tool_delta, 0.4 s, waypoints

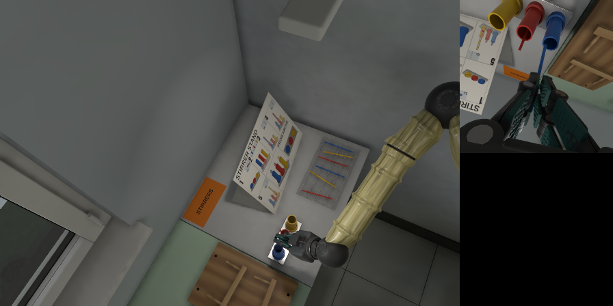R 14 1228 287, -57 76 32, -44 6 -90, 5. Base. Camera 1467, -12 88 45, 99 13 0

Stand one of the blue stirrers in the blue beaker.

R498504506499497507495 B500500500
